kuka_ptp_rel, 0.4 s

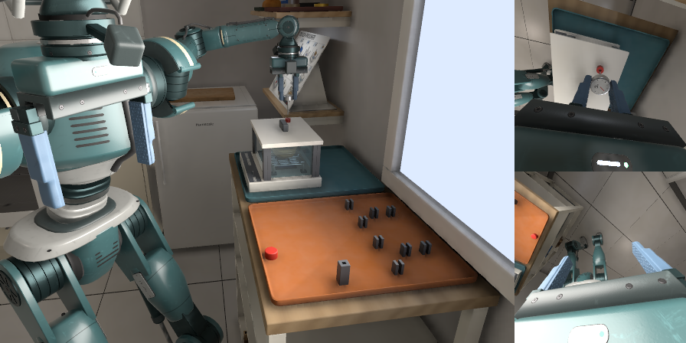R joints 140 52 -110 114 -55 97 -121, 356 -217 342, 0 0 -100, 0 -100 0, 110. L joints 74 123 -68 97 99 -97 -76, 170 637 236, 0 1 -100, 79 61 1, 32. Torso joints 396. Base. Camera 683 -456 501, -46 79 -40, 87 49 -2

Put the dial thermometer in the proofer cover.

L: PTP_REL {A1 0.18, A2 0.17, A3 -1.81, A4 0.69, A5 -0.24, A6 1.69, A7 0.48}
L: GRIP(27.0)
